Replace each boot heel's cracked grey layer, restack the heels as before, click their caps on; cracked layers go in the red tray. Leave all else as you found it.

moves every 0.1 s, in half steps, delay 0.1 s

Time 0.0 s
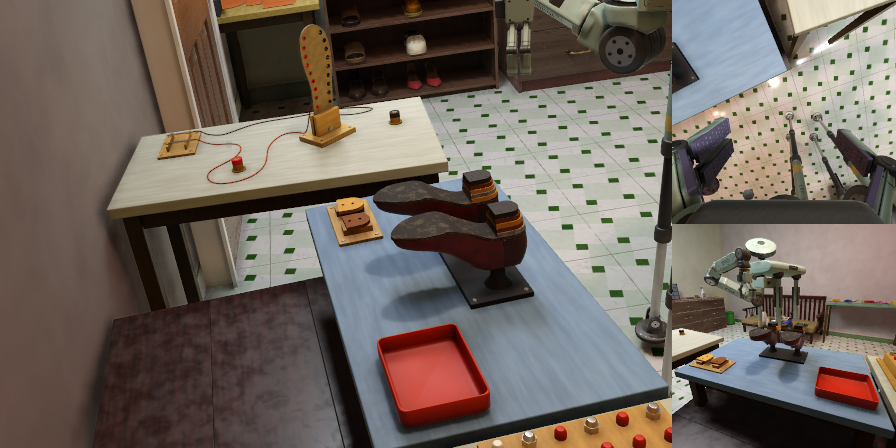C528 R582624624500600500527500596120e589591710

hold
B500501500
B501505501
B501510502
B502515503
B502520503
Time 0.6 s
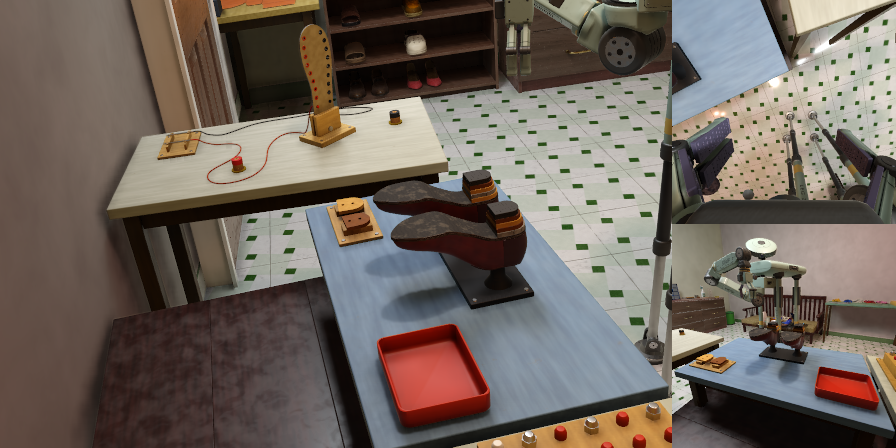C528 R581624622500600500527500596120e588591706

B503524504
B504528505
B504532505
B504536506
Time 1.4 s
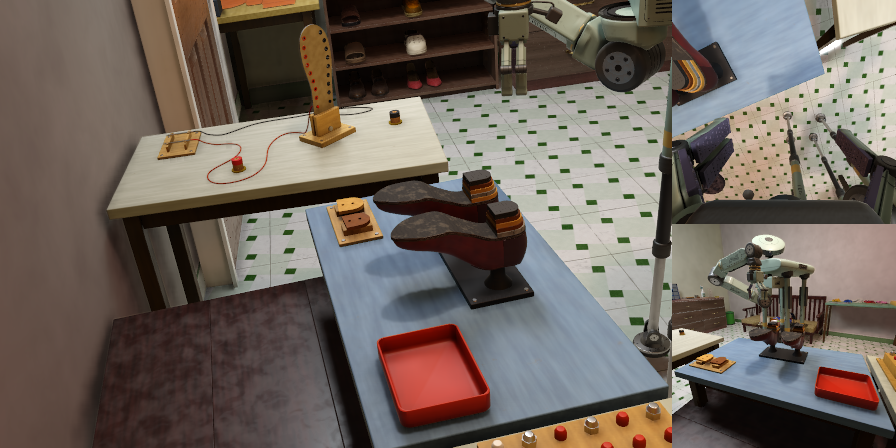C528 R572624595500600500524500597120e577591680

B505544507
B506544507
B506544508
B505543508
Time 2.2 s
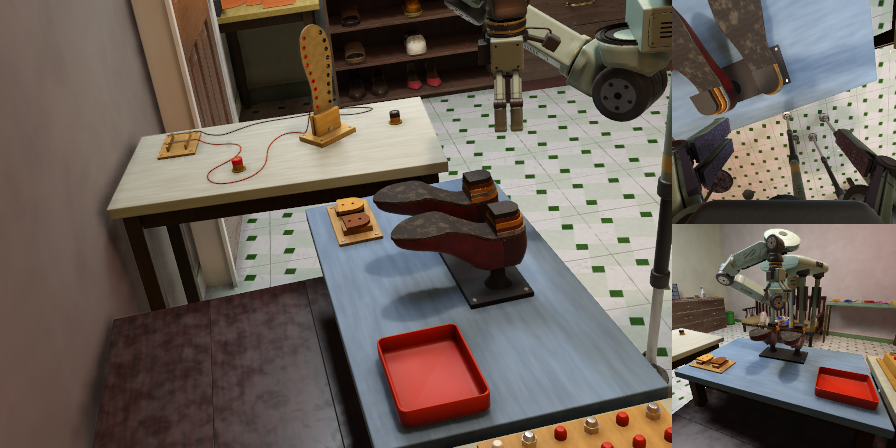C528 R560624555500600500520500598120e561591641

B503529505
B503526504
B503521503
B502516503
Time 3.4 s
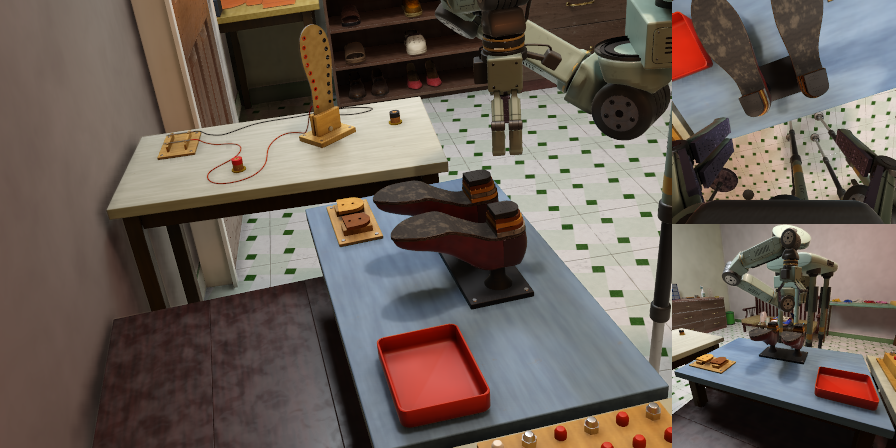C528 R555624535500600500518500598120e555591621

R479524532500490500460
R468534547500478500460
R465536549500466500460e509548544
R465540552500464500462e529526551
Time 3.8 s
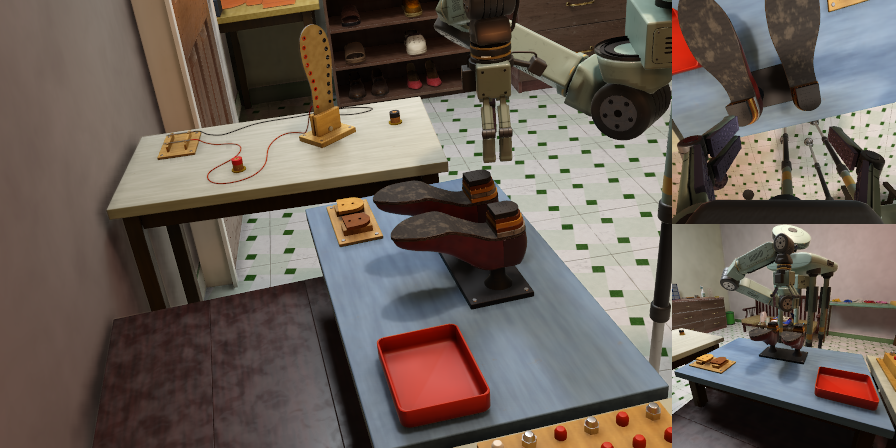C528 R550629542500600500506500600102e554597626

R467542551500466500500e540510551
R475536539500478500500e528514537
R483528525500488500500e514518521
R491516513501496501500
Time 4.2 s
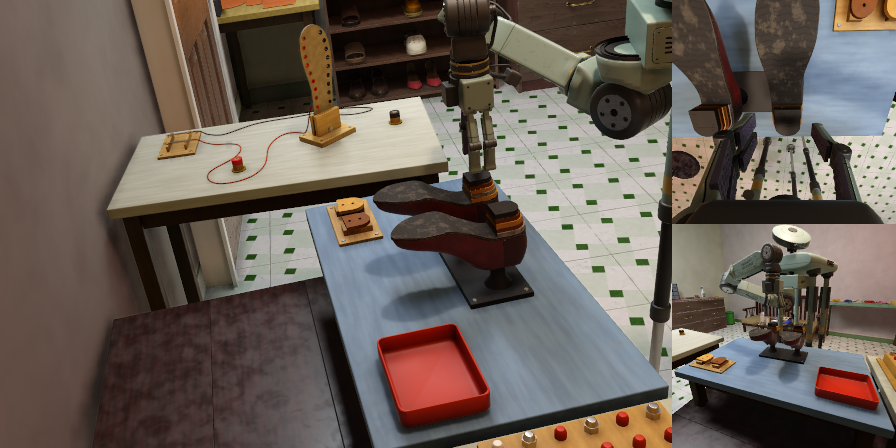C528 R544637551501600499486501599068e560602636

hold
hold
hold
hold
R503512497500500500484
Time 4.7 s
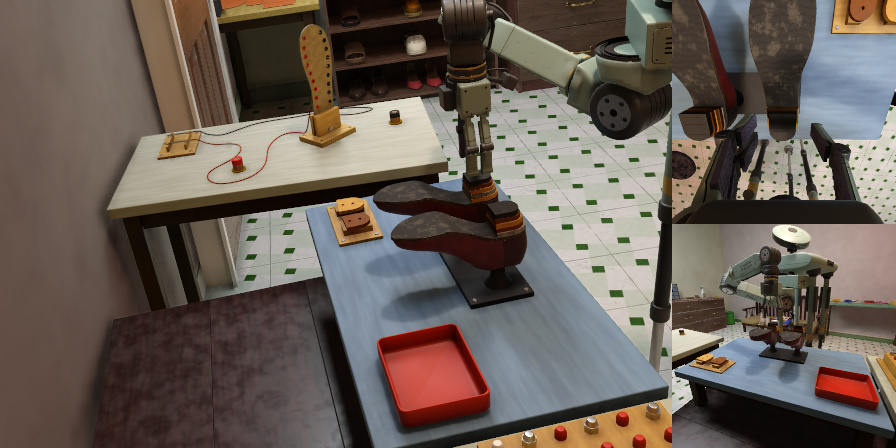C528 R543639552500600500485500599068e561604637

R503526494
R501528496e502504504
R500522500e509494505
R501510501e509492505
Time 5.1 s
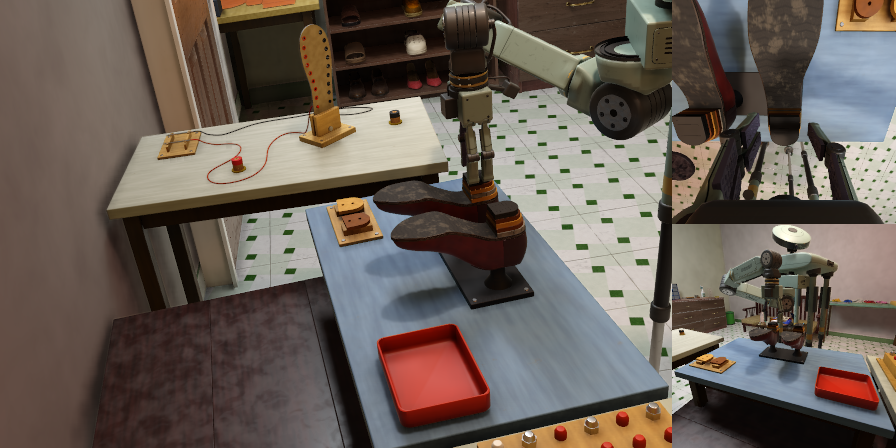C528 R544643551500600500485500599057e561605637

hold
hold
R500500500500500500460
R500500500500500500460
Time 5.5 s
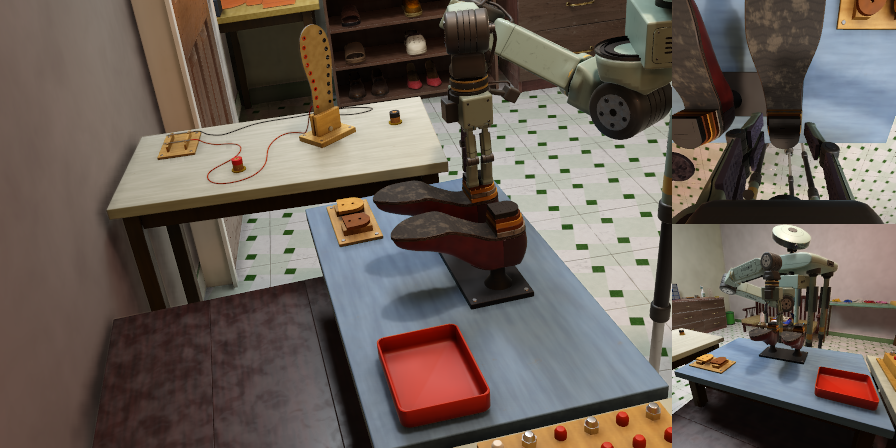C528 R544644552500600500485500599052e562604638

R500500500500500500460
R500500500500500500460
R500500500500500500460
hold
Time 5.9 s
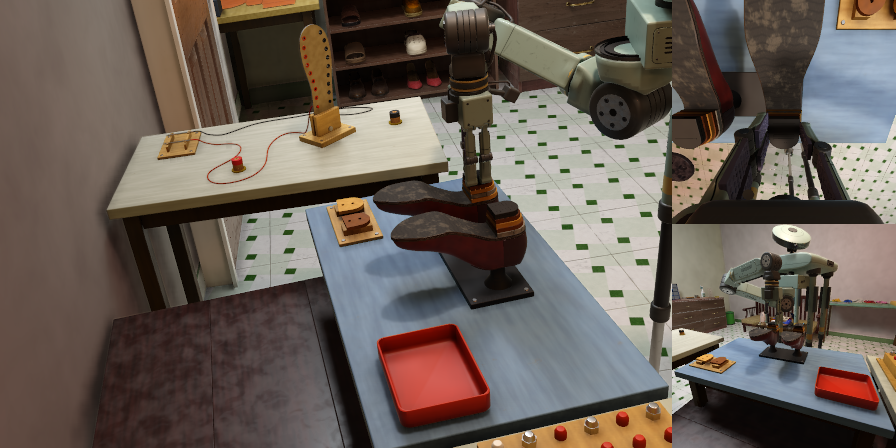C528 R544644552500600500485500599039e562604638

hold
hold
R499494499
R499488499
R500482500
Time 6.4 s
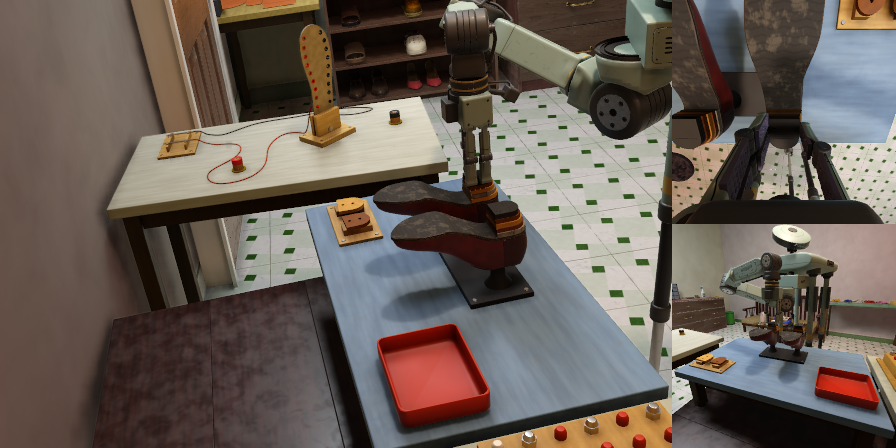C528 R544644552500600500485500599039e562604638

R500484500
R499486499
R496486499
R481484496
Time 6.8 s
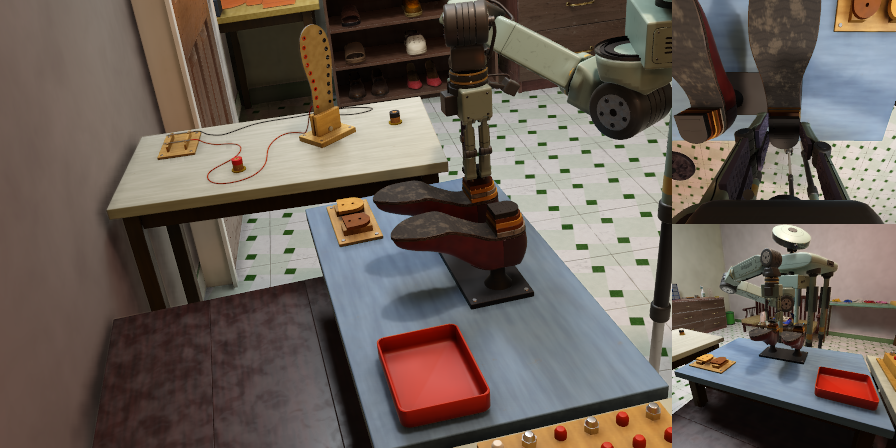C528 R544641552500600500485500599039e562602637

R464482494
R436486490
R415492486
R405500485
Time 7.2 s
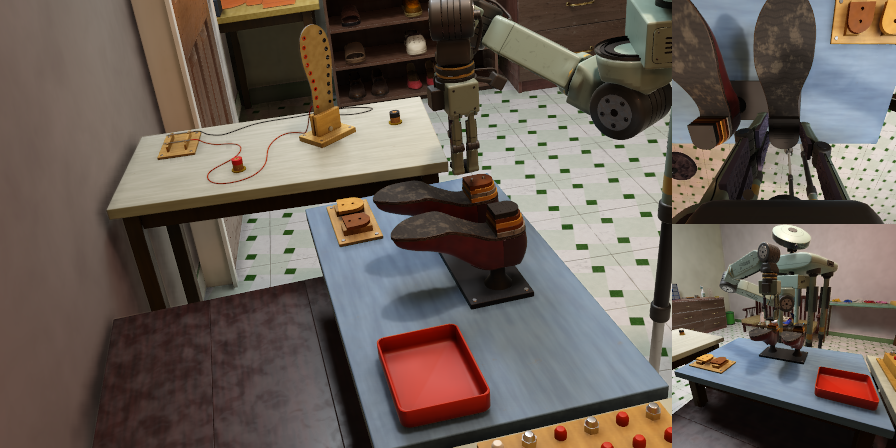C528 R534637550501600500485500599039e557602632

R409506487
R430518490
R453528492
R474528495
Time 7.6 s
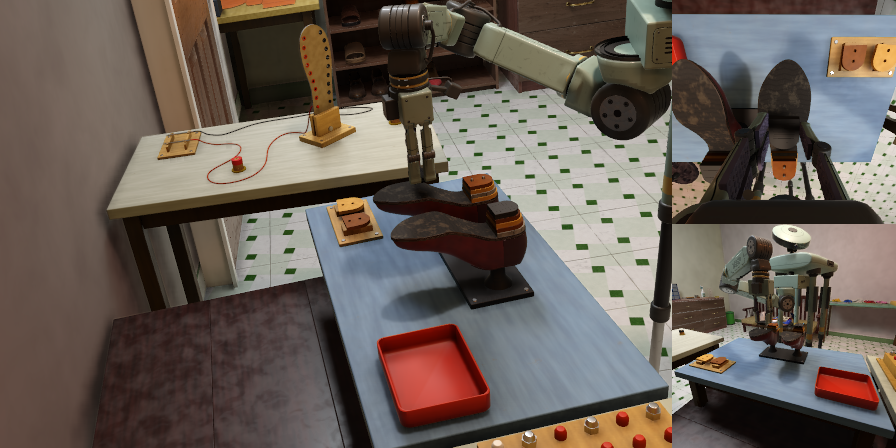C528 R517639547501600500485500599039e551604626

R490520499
R497510500
R500504500500500500510
hold
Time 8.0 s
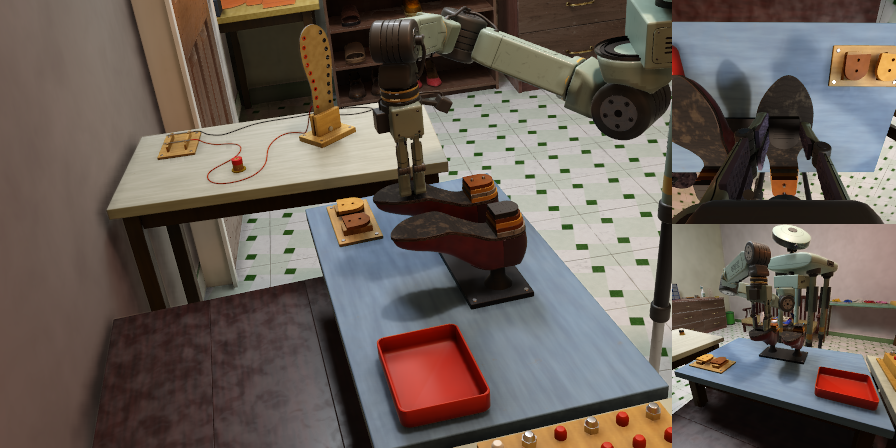C528 R515643547500600500485500599039e551605626

hold
hold
hold
hold
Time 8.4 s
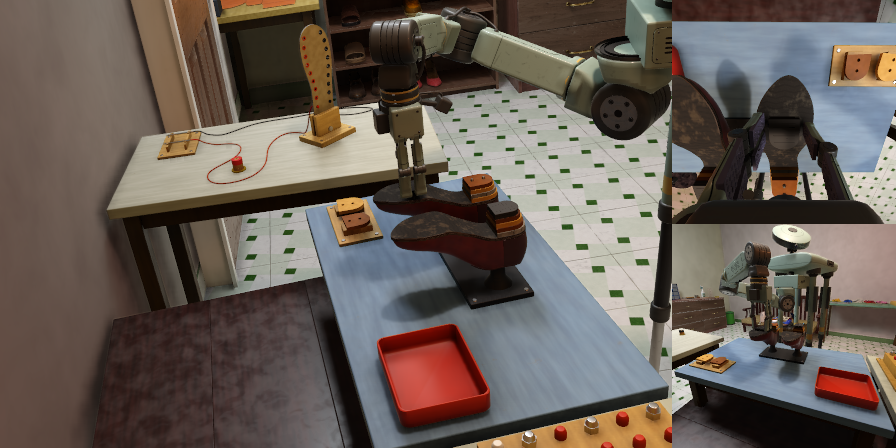C528 R515643547500600500485500599049e551605626

R507484501
R520468505500500500514
R554466509e525478520
R585478514e537482537
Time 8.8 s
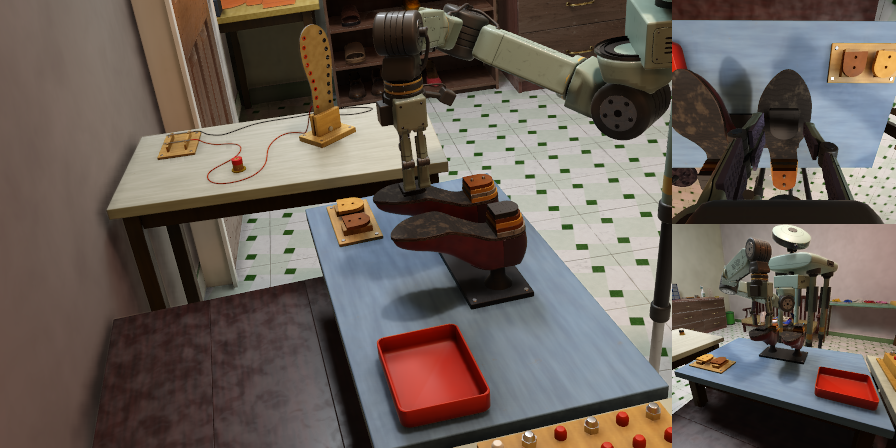C528 R518639548500600500485500599052e552604626

R603494516e538492541
R604510517499500499500e537504542
R585534514e528514537
R555552508e515522525
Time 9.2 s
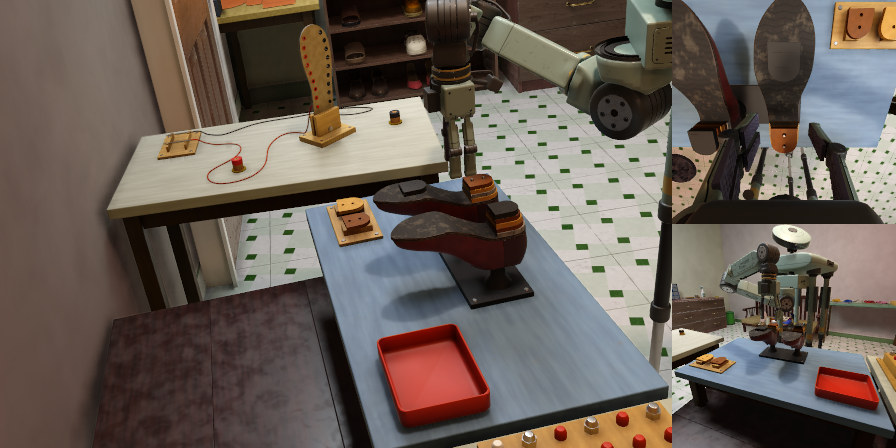C528 R539639551499600500485500599063e560602634

R527554503e505524515
R510542501
R500526500
R500516500
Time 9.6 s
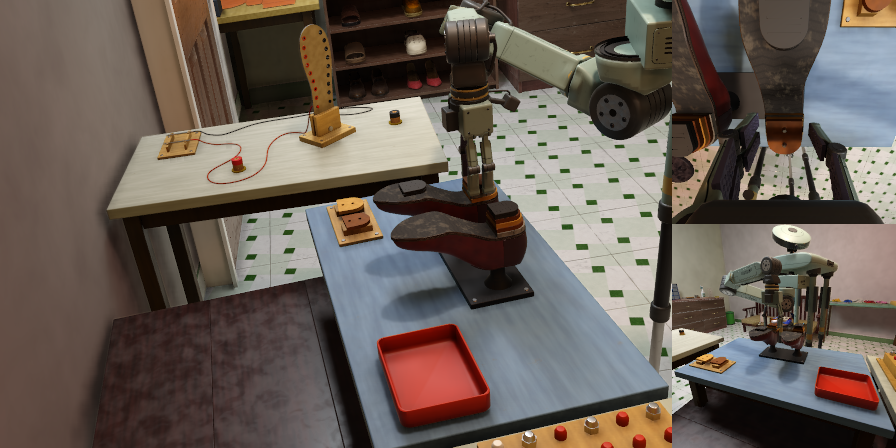C528 R544649552500600500485500599063e562606638

R500508500
R500504500
hold
R500500500500500500460
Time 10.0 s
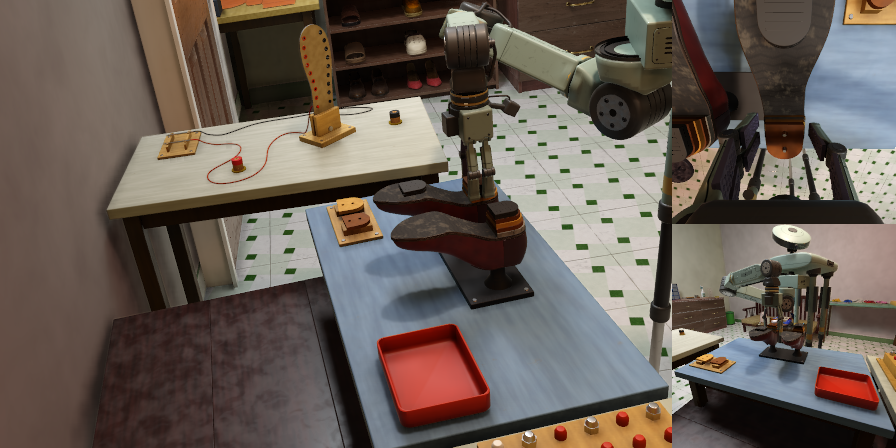C528 R544650552500600500485500599063e561607639

R500500500500500500460
R500500500500500500460
R500500500500500500460
R500500500500500500490
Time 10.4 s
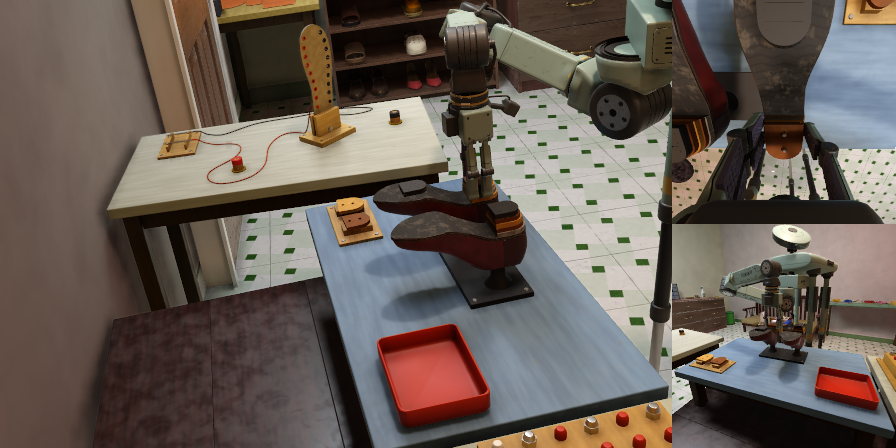C528 R544650552500600500485500599050e561607639

R500500500500500500490
R500500500500500500490
hold
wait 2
R500488500
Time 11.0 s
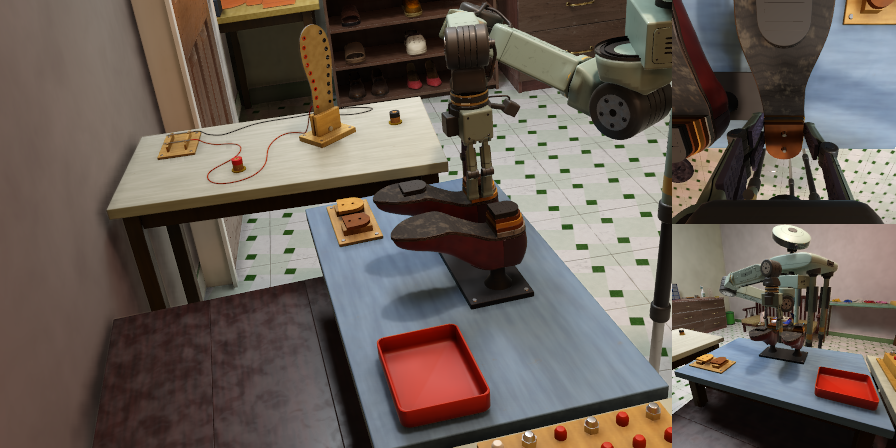C528 R544650552500600500485500599050e561607639

R500478500
R500468500
R500462497
R494450486
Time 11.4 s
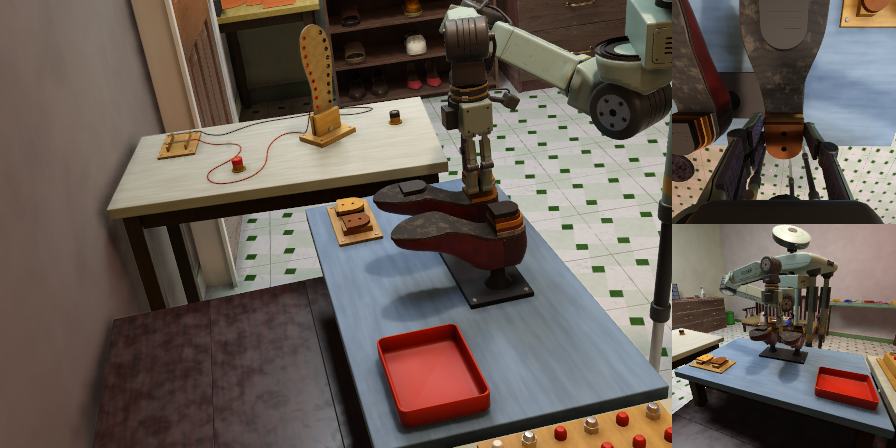C528 R544646552500600500485500599050e562605638

R487444469
R476462440
R466482414
R461496401e450468410
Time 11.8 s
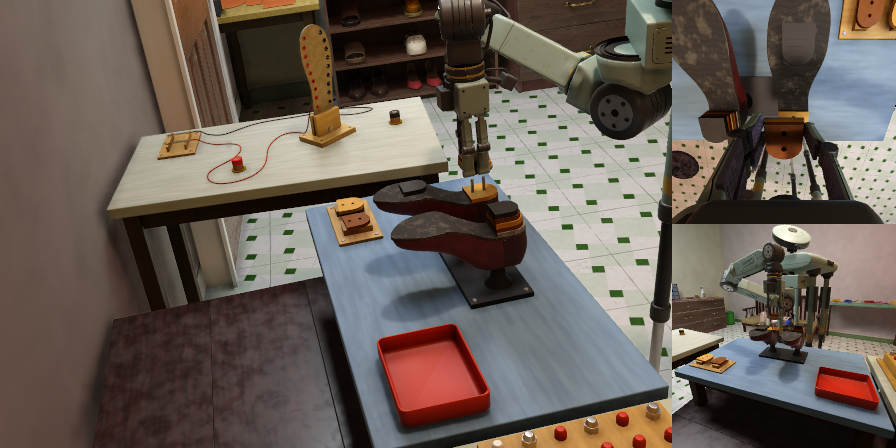C528 R540636542500600500485500599050e554597626

R459498397499502501500
R458500395
R458502398499502501500
R459502397
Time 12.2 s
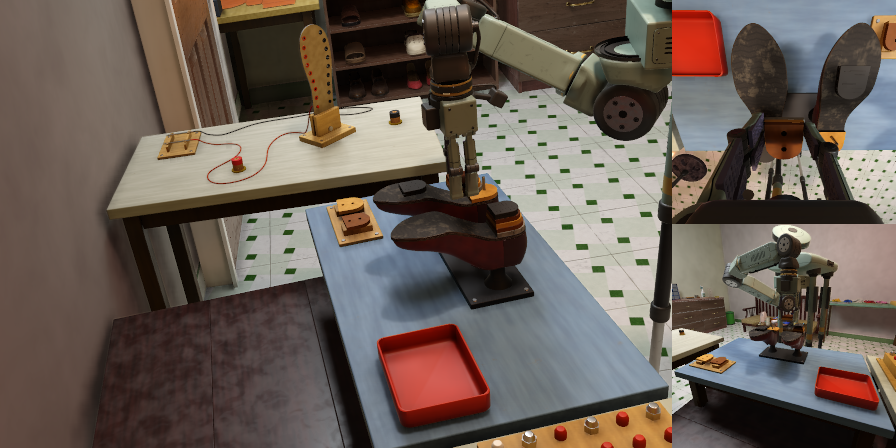C528 R533636524501600500486500599050e547593610

R458502395499502501500
R458506395499502501500
R458514398
R461532404499502501500
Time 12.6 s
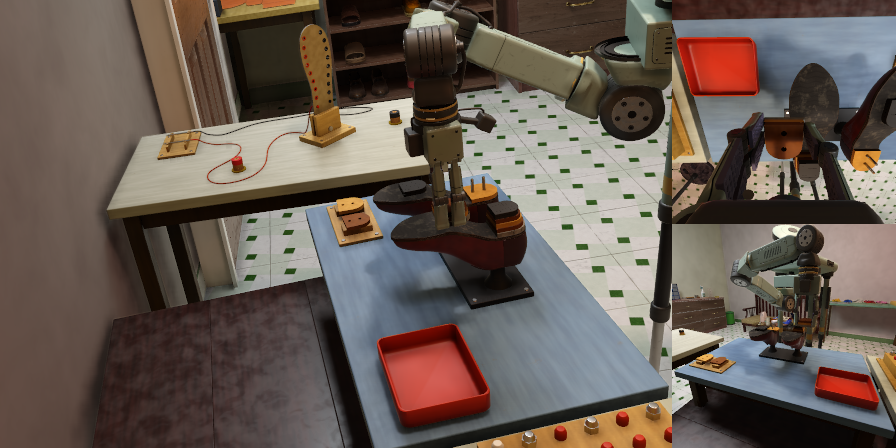C528 R524636502501600501487500599050e540593588

R464550412
R466566419497502503500
R469576425
R469582428499502501500
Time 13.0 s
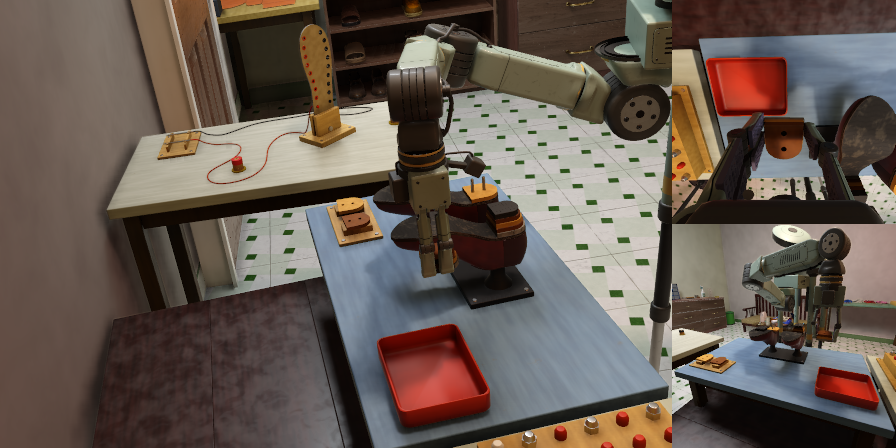C528 R515647481501600500488500599050e536601565

R470578432
R475572442
R481564455
R488550472
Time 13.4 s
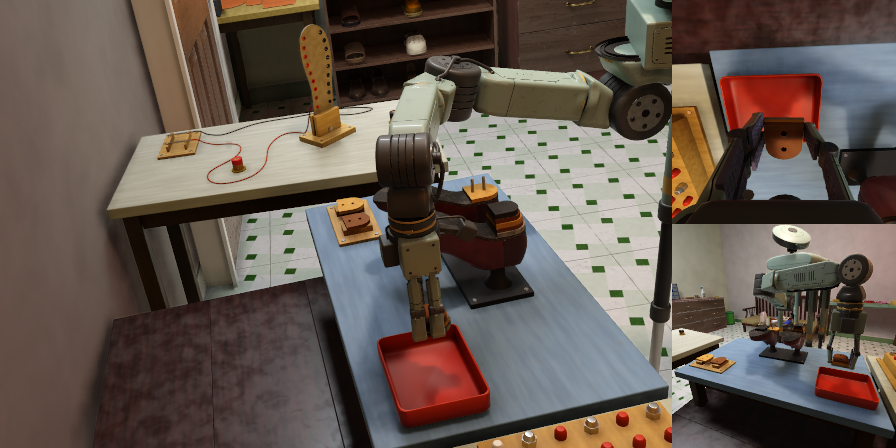C528 R510661468501600500489500599050e536608554

R492536485
R497520494
hold
hold
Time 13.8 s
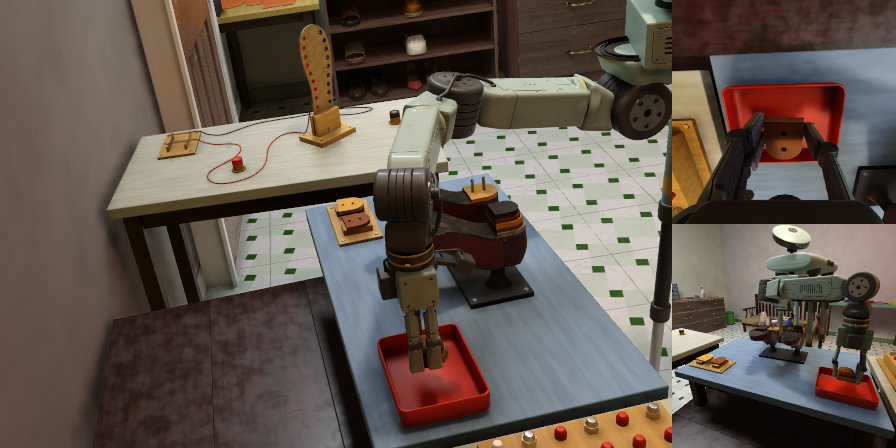C528 R509669464500600500489500599050e536613550

hold
hold
R503514500500496500500
R507532498500492500500
R506546500500492500500
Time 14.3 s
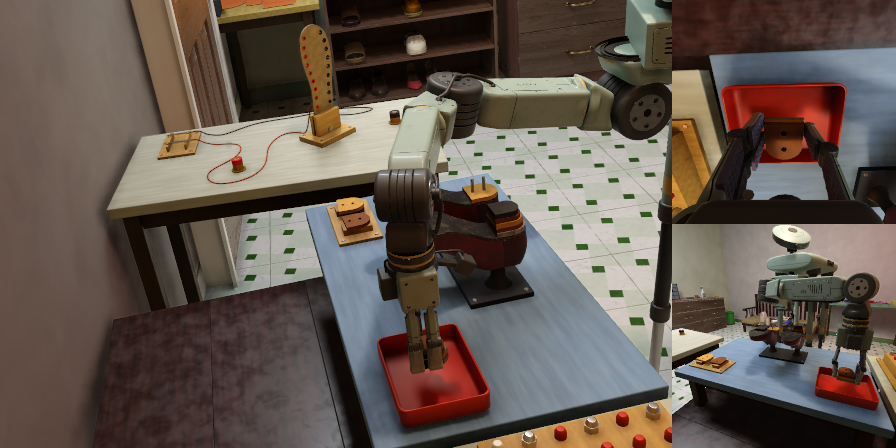C528 R509671464500600500487500599050e535614550

R503548500
R501538499
R501522499
R500510500
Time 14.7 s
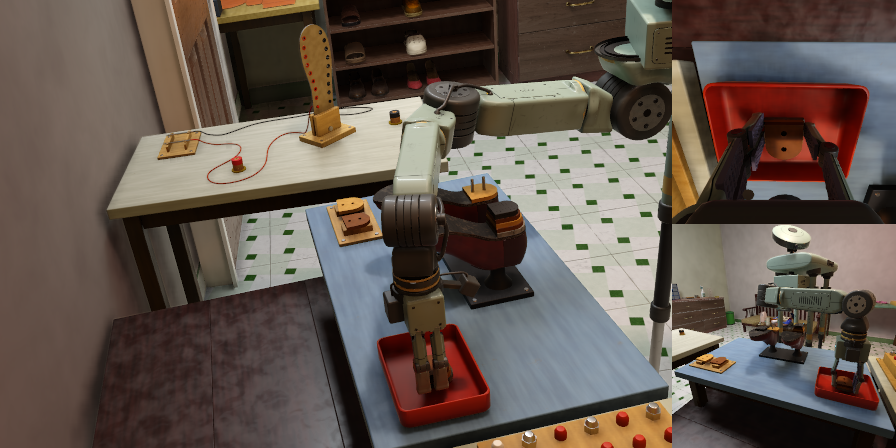C528 R510680464500600500484500599050e535618551

R499502501500500500510
R500500500500500500507
hold
R500500500
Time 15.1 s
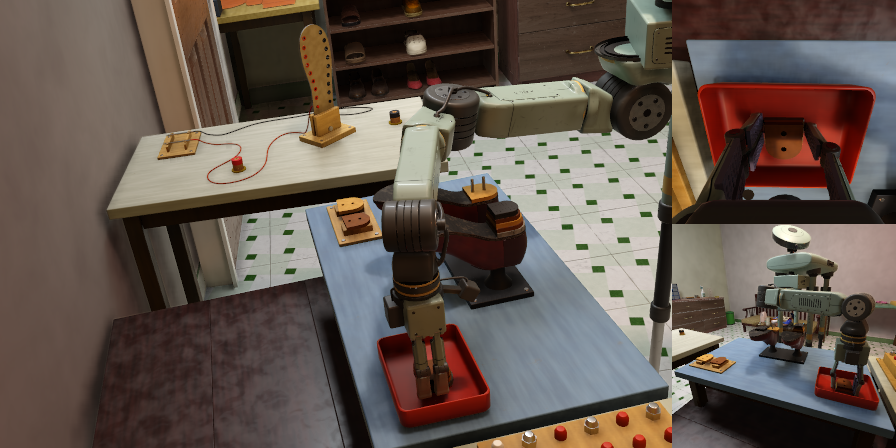C528 R510680464500600500485500599057e535618551

R499498501
R500490500
R500482500500500500460
R501486499500500500460
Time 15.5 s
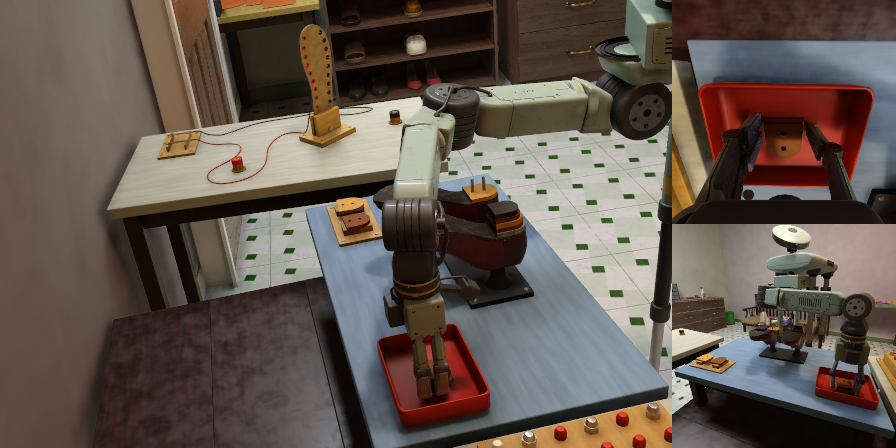C528 R510680464500600500485500599057e535618551

R500494500500500500460
R500500500500500500460
R500500500500500500490
R500500500500500500490
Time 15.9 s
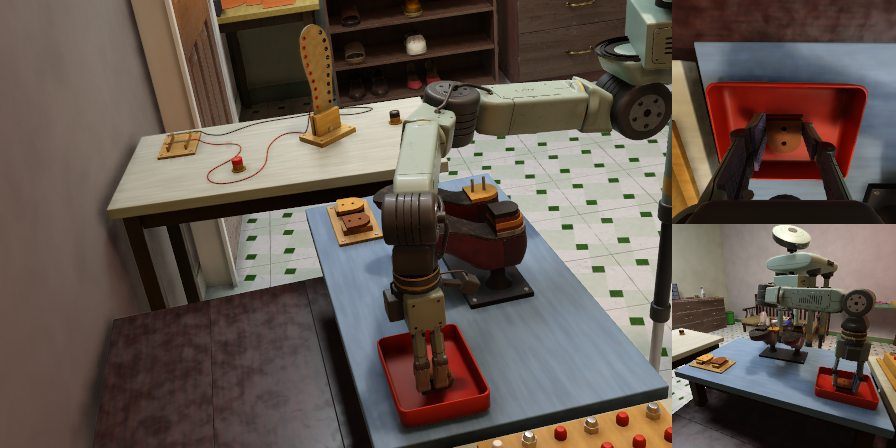C528 R510678464500600500484500599046e535617551

R500502500500500500490
hold
R500502500
hold
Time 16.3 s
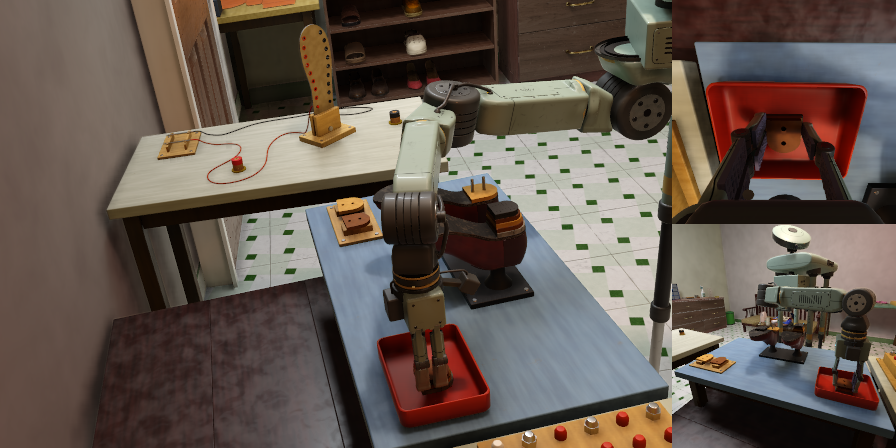C528 R510678464500600500484500599044e535617551

R500502500501500501490
R500502500501500501490
R500502500500500500490
hold
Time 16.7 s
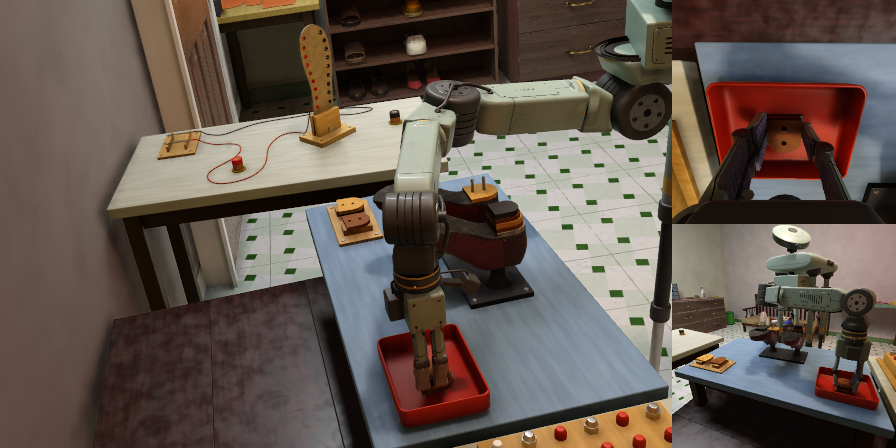C528 R510677464500600500484500599043e535617551

hold
R500480500
R500454503
R496426519
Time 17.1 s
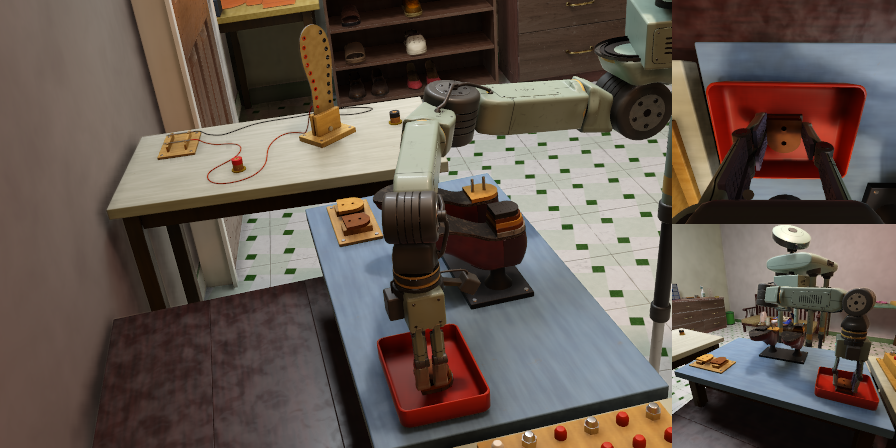C528 R510676464500600500485500599043e535616551

R490414537
R484412559e503446547
R483418571e504448558
R480418577e504458561
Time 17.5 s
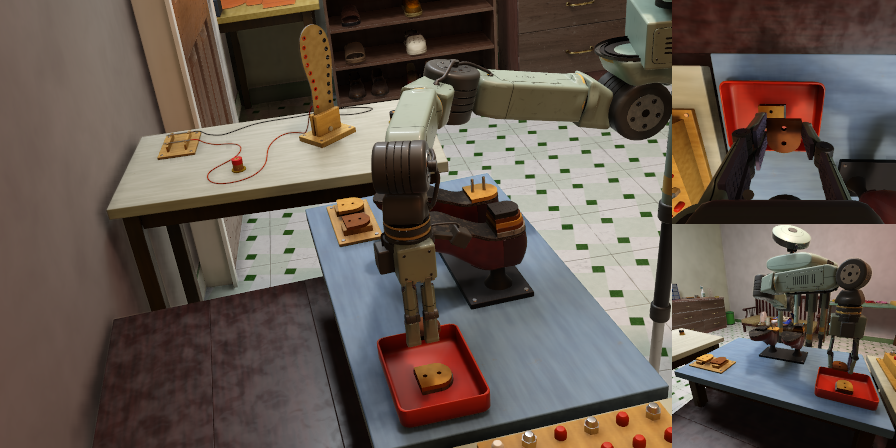C528 R508657473500600499485500599043e536604561

R480420580501498499500
R479430584
R477440593
R473464600
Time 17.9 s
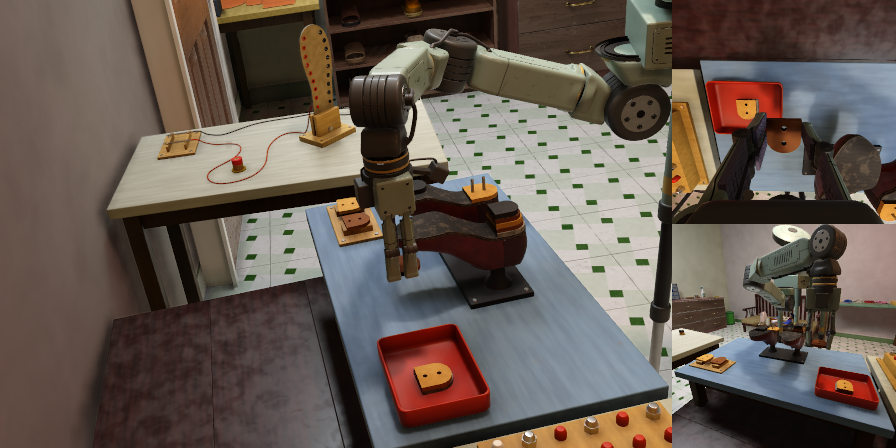C528 R504643488500600499484500599043e537599571

R470482609
R472496610
R473500611
R472500613
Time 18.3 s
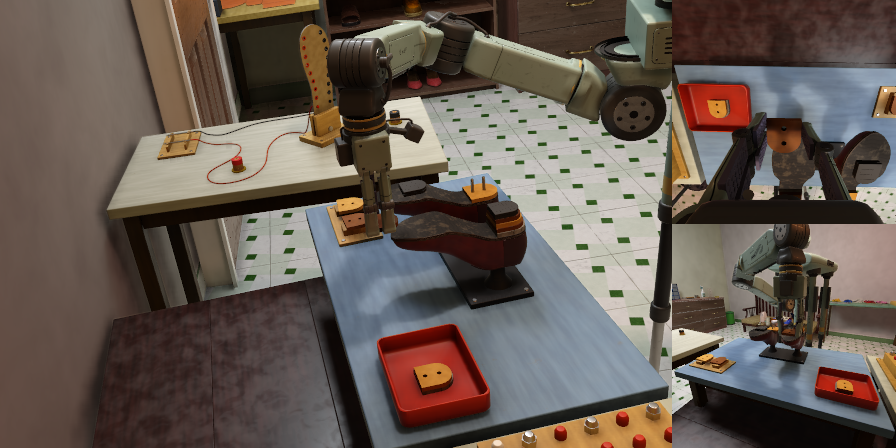C528 R498638511500600500484500599043e539597589

R472500610500498500500
R472500610
R470502612
R472502610
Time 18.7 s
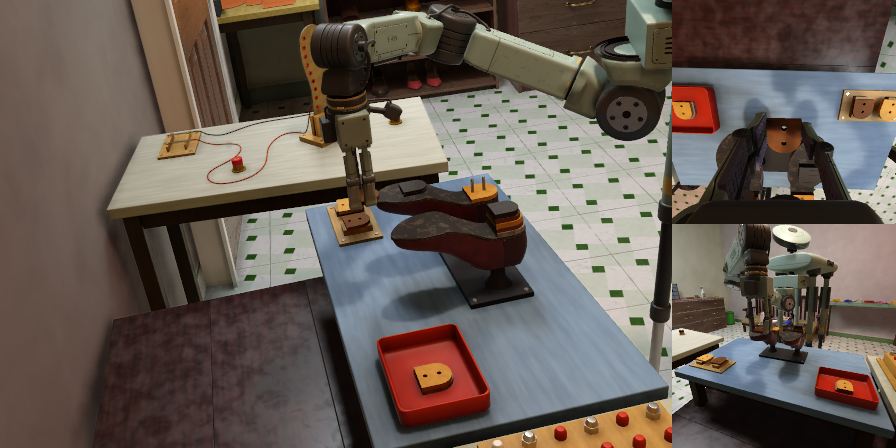C528 R492638535500600499483501598043e543598607

R473504609e528502556
R474518601
R475540594503498500500
R481572570
